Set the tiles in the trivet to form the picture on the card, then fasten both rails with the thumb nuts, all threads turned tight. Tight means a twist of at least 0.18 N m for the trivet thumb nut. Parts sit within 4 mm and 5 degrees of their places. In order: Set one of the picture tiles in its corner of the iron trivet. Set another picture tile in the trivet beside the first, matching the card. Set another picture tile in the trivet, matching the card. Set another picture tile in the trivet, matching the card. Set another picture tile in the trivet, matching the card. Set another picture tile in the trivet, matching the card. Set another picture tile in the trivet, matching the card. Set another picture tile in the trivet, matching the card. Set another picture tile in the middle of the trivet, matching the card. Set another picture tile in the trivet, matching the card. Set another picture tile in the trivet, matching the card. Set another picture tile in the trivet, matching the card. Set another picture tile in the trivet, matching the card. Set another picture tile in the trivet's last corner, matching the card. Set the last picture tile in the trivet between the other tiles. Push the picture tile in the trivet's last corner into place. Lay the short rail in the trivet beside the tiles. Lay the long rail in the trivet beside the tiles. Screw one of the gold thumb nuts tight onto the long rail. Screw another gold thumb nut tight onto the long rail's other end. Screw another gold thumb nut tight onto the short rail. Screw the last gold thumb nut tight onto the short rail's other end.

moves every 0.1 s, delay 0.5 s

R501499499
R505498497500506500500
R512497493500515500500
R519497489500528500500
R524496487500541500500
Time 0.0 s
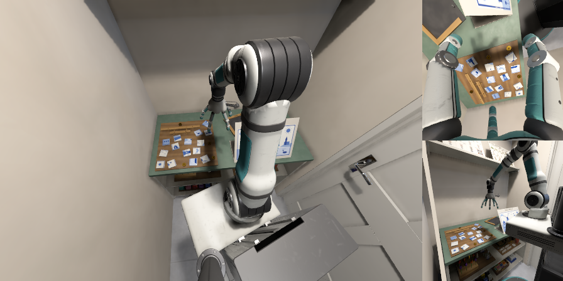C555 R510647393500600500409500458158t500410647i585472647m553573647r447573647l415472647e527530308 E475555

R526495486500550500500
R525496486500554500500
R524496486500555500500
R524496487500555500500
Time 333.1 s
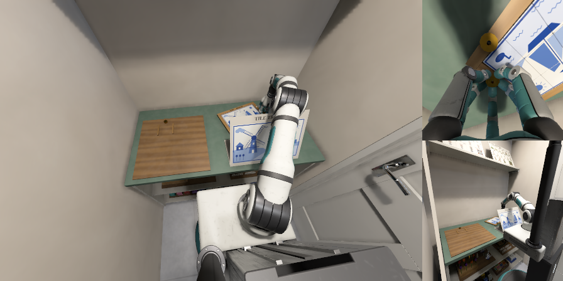C556 R599682438500600499499501600020t500482646i518493646m511514646r490514646l483494647e570581347 E492556

R499499499500551500500
R499499499500552500500
R499499499500552500500
R499499499500551499500
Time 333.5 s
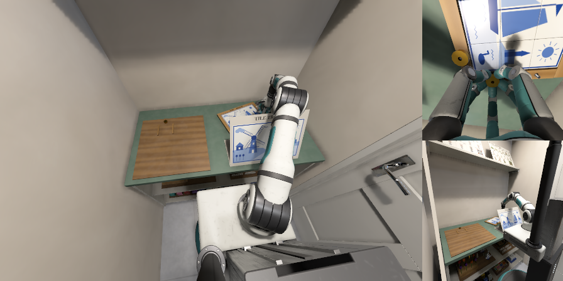C556 R599682438500600500569501572020t500482646i518493646m511514646r490514646l483494647e570581347 E492556

R499499499501551499500
R499499499501552500500
R499499499500552500500
R499499499500551500500
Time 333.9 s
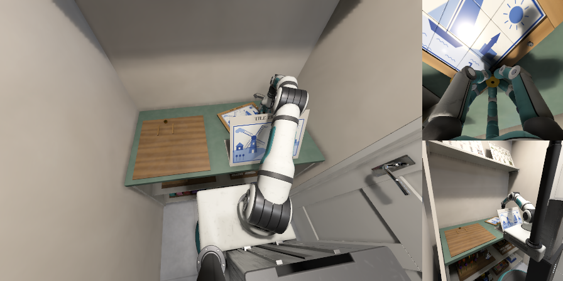C556 R599682437500600499600500503020t500482646i518493646m511514646r490514646l483494647e570581347 E492556

R499499499500551500500
R499499499500552500500
R499499499500545500500t500508496i490503495m493492495r506493495l511501494
R499499499500529500500t500501500i499500500m499499500r501499500l501500500
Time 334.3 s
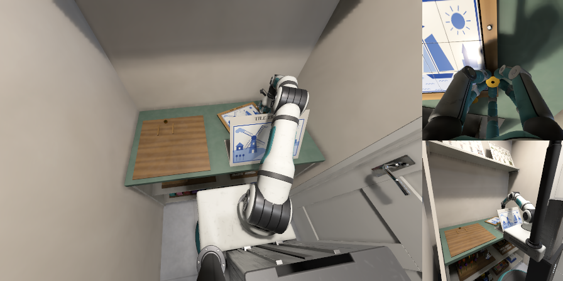C556 R598682437500600500573500432020t500482646i518493646m511514646r490514646l483494647e570581347 E492556

R500499499500508500500t500499500i501500500m500501500r500501500l499500500
R500499499500483500500r499501500
R500499499500464500500t500499499i500500499m500501499l499499499
R500499499500454500500i500499499r500501499
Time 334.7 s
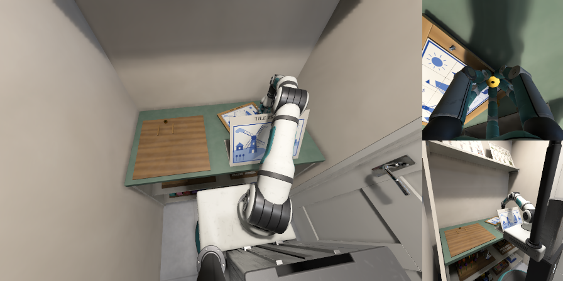C556 R598682437500600500506500400020t500482646i518493646m511514646r490514646l483494647e570581347 E492556

R500499499501450500500t500496500i504498500m503503500r498504500l496499500
R500499499501448500500t500494499i505498500m504505499r497505499l494498500
R500498499500448500500t500495500r497504500
R500499499500449500500t500498500i502500500m502502500l497499500
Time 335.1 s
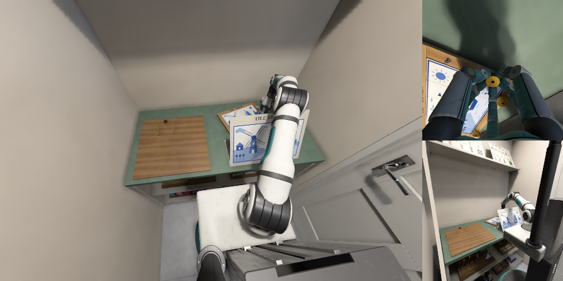C556 R598682437500600500508500400024t500480647i520493646m512516647r488516647l481494647e570581347 E492556

R500499499500449500500i500501501
R500499499500449500500m500500501
R500499499500448500500
R500499499500448500500
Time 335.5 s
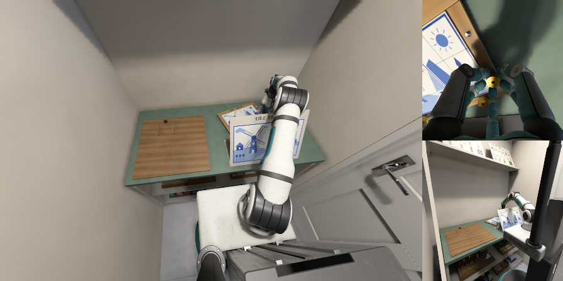C556 R598682437500600500574500433032t500475646i523492646m514519646r486519646l478493646e570581347 E492556

R500498499500449500500
R500498499500449500500
R499499499500449500500
R499499499500449500500
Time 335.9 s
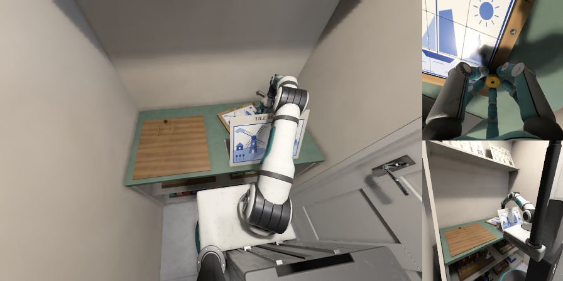C556 R599682437500600500600500504036t500475646i524492647m516521647r485520646l476492646e570581347 E492556

R500499499500448500500
R500499499500448500500
R500499499500449500500
R500499499500449500500
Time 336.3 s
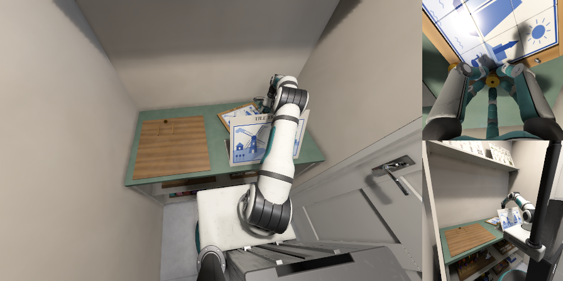C556 R599682437500600500568500573035t500475646i524492647m516521647r485520646l476492646e570581347 E492556

R500499499500449500500
R499499499500449500500
R499499499500448500500
R500499499500448500500
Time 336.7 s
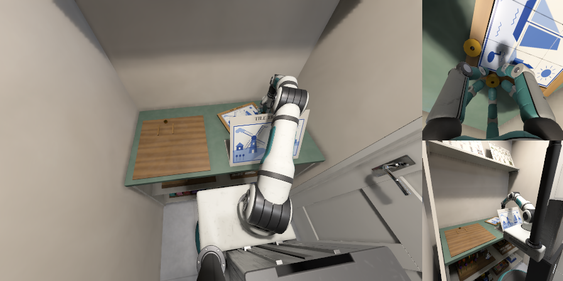C556 R599682437500600500497500600035t500475646i524492647m516521647r485520646l476492646e570581347 E492556

R500499499500449500500
R500499499500449500500
R500498499501449500500
R500498499501449500500
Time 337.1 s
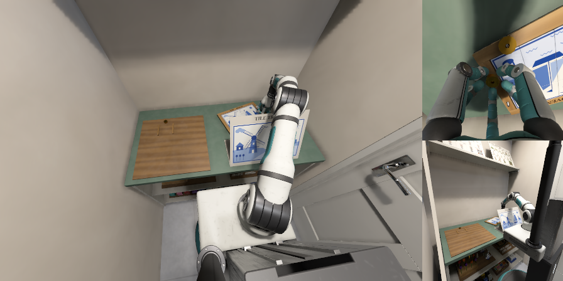C556 R598682437500600500428500569035t500475646i524492647m516521647r485520646l476492646e570581347 E492556

R500499499500448500500t500501501i498501500m499498500r500499501l501501501
R499499499500448500500t500504501i495502500m497496500r502497501l504502501
R499499499500450500500t500505500i495502500r503496500l505502500
R500499499500462500500t500506500i494502500m496496500r504495500l506502500
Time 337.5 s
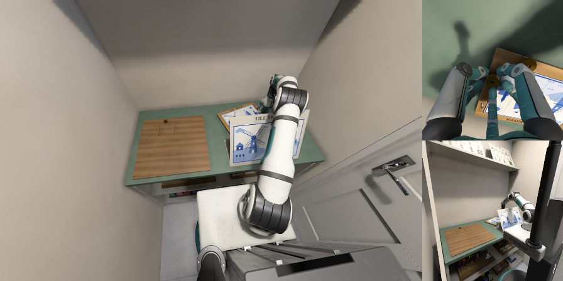C556 R599682437500600500400500499035t500475646i524492647m516521647r485520646l476492646e570581347 E492556

R500499499500477500500t500506499i494502499m496496499r504495499l507502499
R500499499501489500500t500506500i499500500m496495500r503496500
Rt500502499i497500499m499499499r501499499l502500499
Rt500506497i491502496m496494496r505493496l508502496
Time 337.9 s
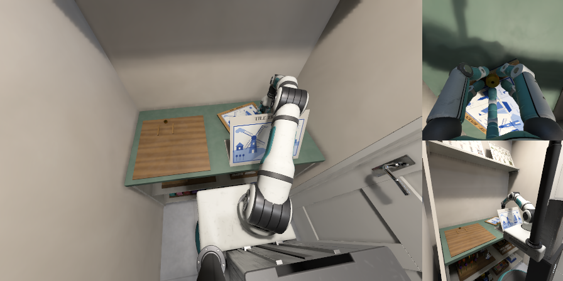C556 R598682437500600500430500429031t500477647i522493647m514519647r486519647l478493647e570581347 E492556

R499499499500500500500t500511493i484504491m492488491r509488491l514505491
R499499499500501500500t500515492i480506488m489484489r512484488l519506488
R499499499500513500500t500514492m490485490r512484489
R500498499500529500500
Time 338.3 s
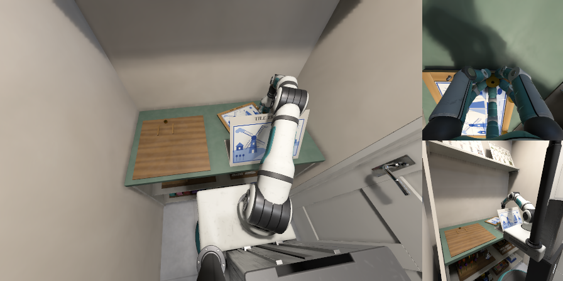C556 R599682438500600500455500411023t500481648i519495648m511516648r488516648l482494648e570581347 E492556

R500498499500542500500i482508489l518505490
R500498499500549500500r510484490l518504490
R499498499500551500500
R499498499500551500500
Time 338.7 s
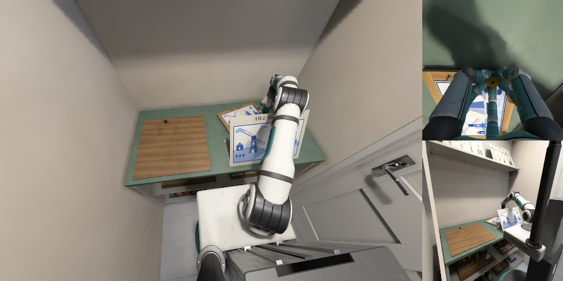C556 R598682437500600500452500412021t500482647i517494647m511515646r489515646l483495646e570581347 E492556

R499498499500551500500
R499498499500552500500
R499498499500552500500
R499498499500551500500i482509489m489487491l518503490
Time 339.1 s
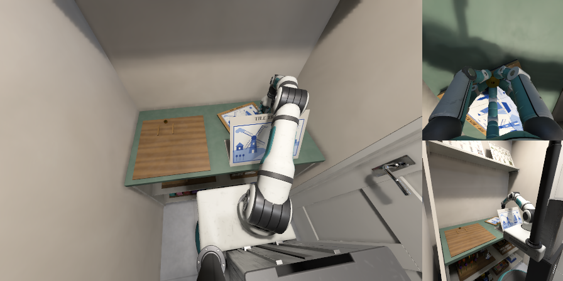C556 R599682437500600500409500459021t500482646i517494647m511515646r489516646l483496646e570581347 E492556

R499498499500551500500
R499498499500552500500
R499499499500552500500
R499499499500551500500
